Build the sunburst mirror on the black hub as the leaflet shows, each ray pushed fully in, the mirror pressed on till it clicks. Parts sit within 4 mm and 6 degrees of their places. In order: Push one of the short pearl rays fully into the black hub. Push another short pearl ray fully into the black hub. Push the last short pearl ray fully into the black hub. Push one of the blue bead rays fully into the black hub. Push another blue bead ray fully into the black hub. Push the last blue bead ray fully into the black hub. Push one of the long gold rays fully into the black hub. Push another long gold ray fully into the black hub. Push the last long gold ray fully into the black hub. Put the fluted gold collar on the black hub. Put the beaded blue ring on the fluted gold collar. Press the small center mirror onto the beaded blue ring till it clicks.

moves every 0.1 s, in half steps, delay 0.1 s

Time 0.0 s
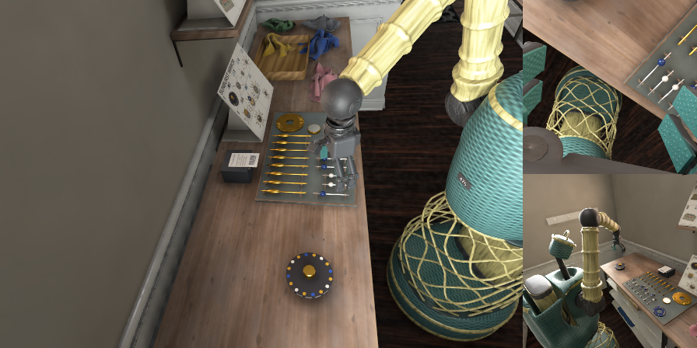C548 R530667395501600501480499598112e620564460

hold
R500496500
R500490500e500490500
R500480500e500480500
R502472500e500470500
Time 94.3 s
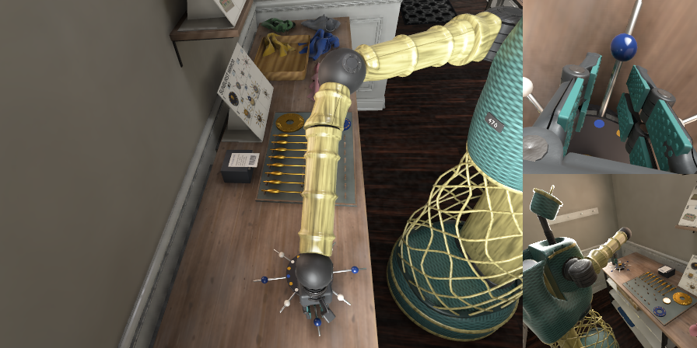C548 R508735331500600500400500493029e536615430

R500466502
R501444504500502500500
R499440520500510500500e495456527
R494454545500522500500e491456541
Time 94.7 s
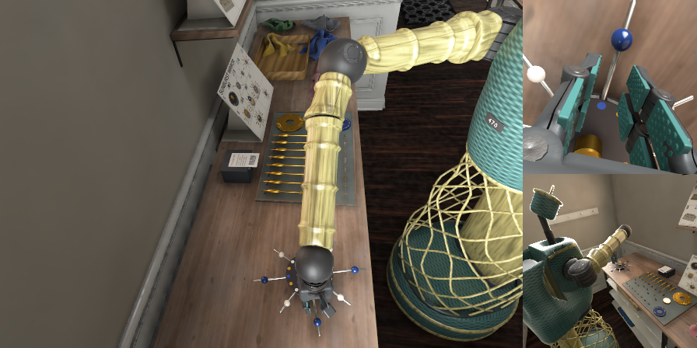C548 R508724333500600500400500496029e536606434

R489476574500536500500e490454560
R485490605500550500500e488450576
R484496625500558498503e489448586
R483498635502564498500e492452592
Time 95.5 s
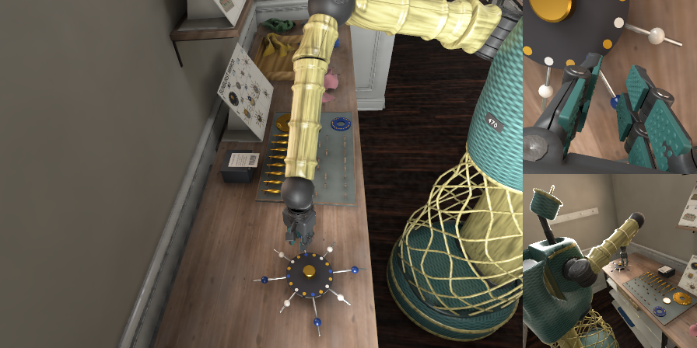C548 R502721385499600500432500574027e534584469

R483498635502566498500e512462579
R483500637502566498500e516462577
R483500635502564500500e518466576
R483498633502564500500e519470572
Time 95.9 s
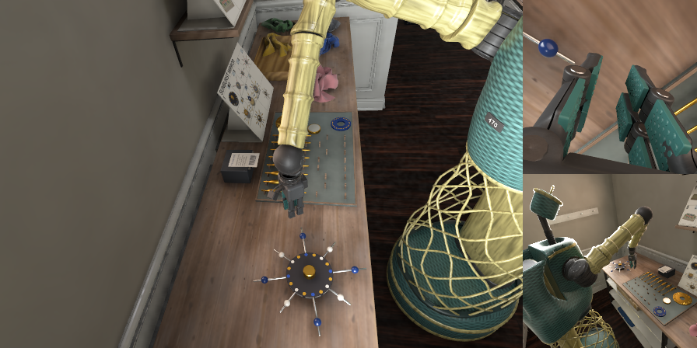C548 R498721415500600500477500597027e537575487

R485504619502558500500e518476562
R488510596502546500500
R490520566502532500500
R494532535500518500500
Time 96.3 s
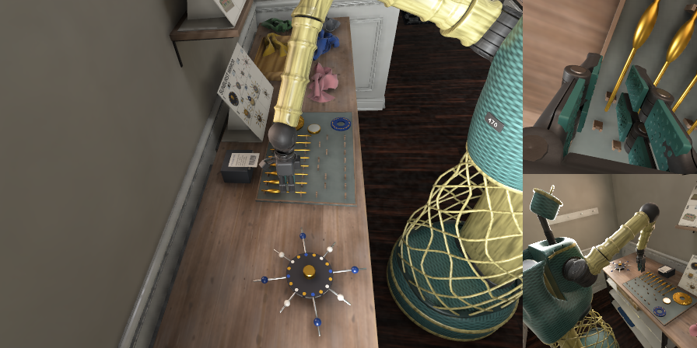C548 R496724437500600500513500599027e540572498

R500532512
R501522504
R500508500502500500500
hold
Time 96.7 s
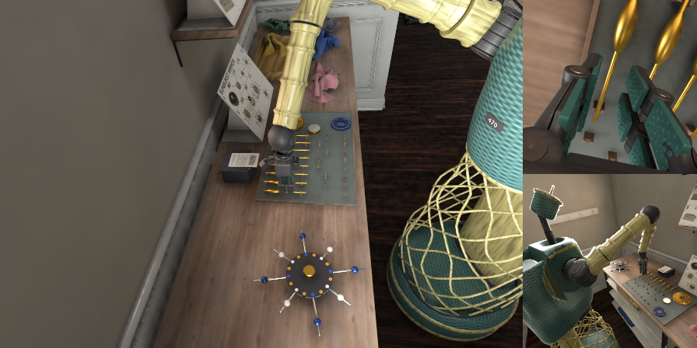C548 R495729439501600500516500599027e539575497

R500500498
hold
hold
R502506500
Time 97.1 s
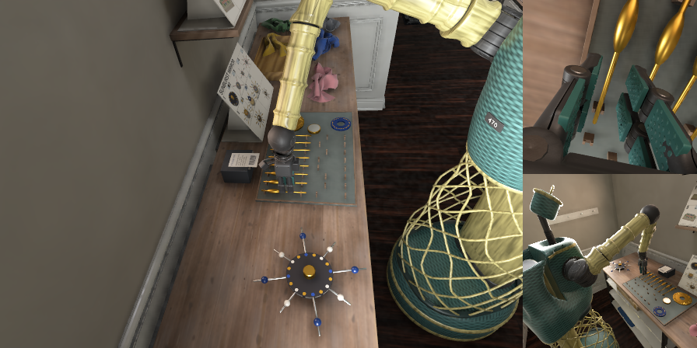C548 R495729439501600501516499599027e539575497

R502514500
R502526498e489520495
R502536498
R500532500
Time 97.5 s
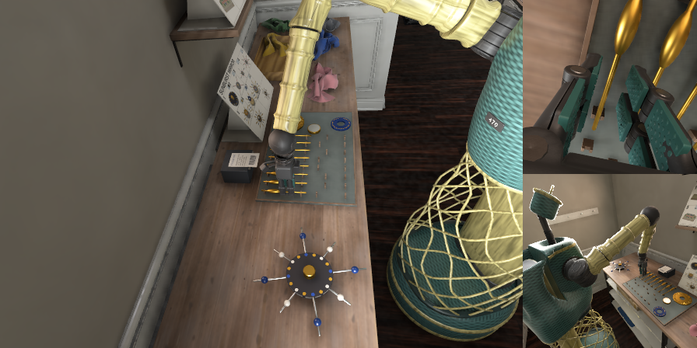C548 R496734439501600501516499599027e537579495

R502520500
hold
hold
hold
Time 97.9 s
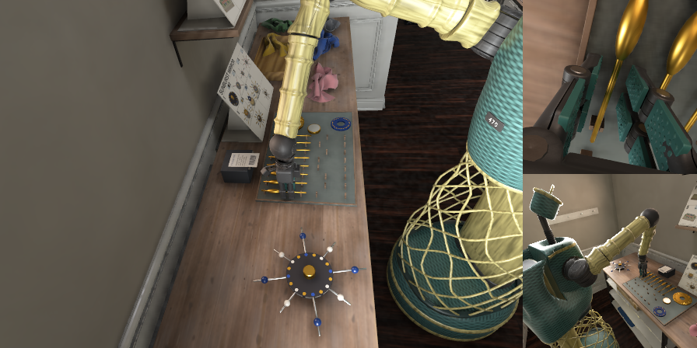C548 R496737439501600501516499599027e536580494

R500500500500500500473
hold
hold
hold
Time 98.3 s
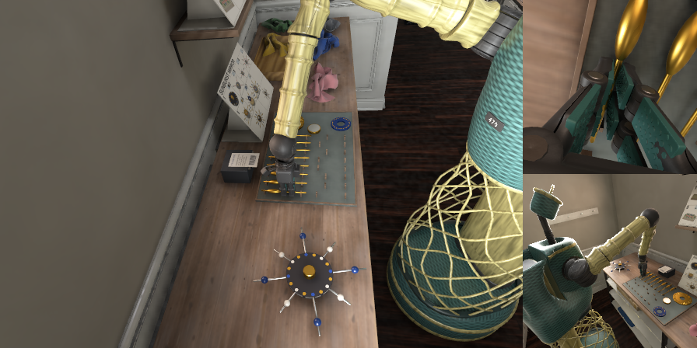C548 R496737439501600501516499599005e536580494

hold
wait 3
R500490498
R500478498
R500452500
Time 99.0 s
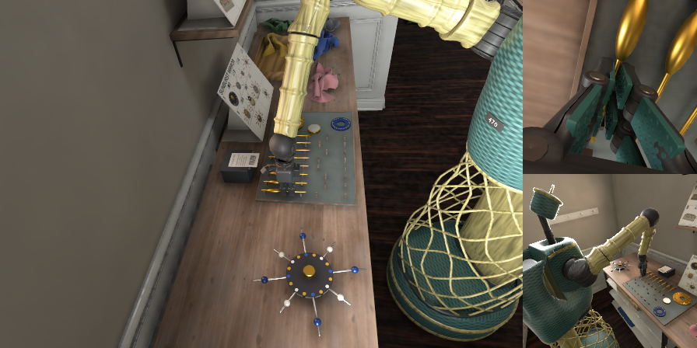C548 R496735438501600501516499599005e537579494

R504434498500496500500e522460527
R509438491500486500500
R512454484500472500500
R519476471500456500500
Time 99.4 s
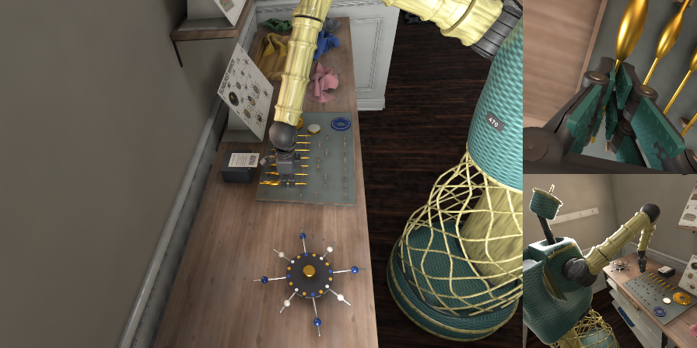C548 R497722437500600500504500600005e541571499

R525492462502442500500e496510502
R529500458502432500500
R531500456500428498500
R530500454498428500500
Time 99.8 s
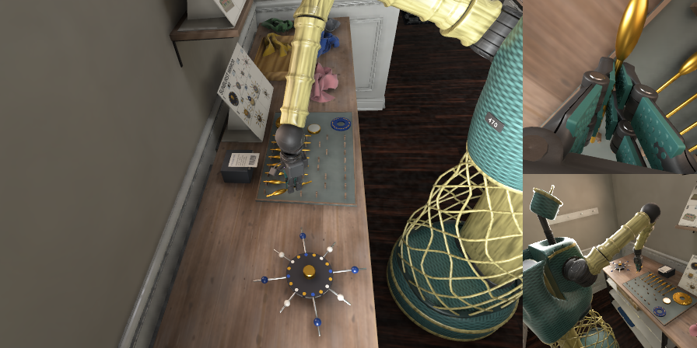C548 R503721428500600501456499590005e540574498

R530500454498428500500e491516495
R533500455500428500500e491520495
R531500456500430500500e491518491
R531500456500430500500e491516489
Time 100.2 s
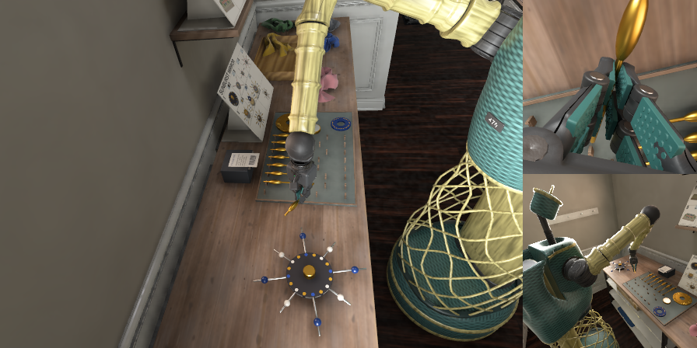C548 R510721418500600500415500553005e538577496

R531498456500428500500e492514485
R530500454500428500500e492516485
R531500456498428500500e492518485
R531500456498428500500e492516483
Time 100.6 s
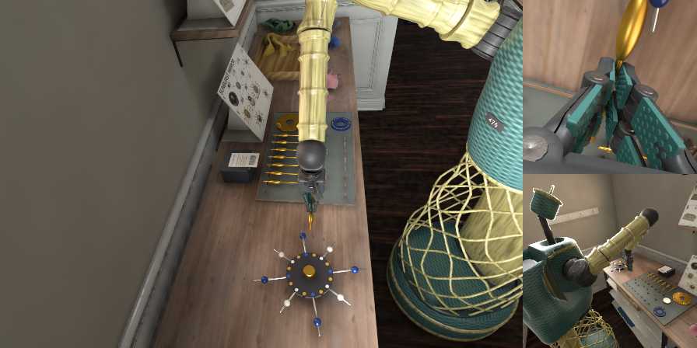C548 R517721408500600500400500500005e536580493

R531500456500428500500e491516479
R532500454500428500500e491518477
R531500456500430500500e493514475
R531498456500428500500e493516475
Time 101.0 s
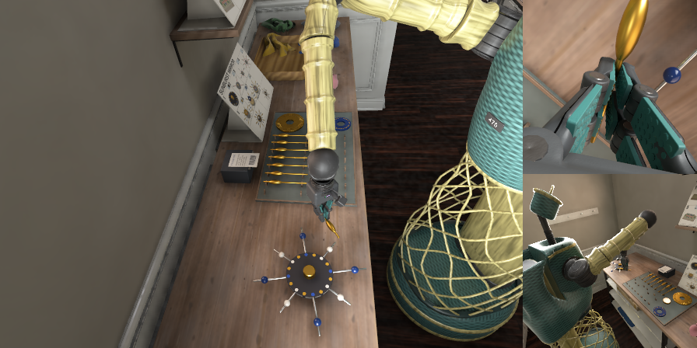C548 R523721398500600500415500447005e534584487

R531500456500428500500e493518475
R531500456500428500500e492516473
R531500456500428498500e492518473
R531500456500428498500e494516470
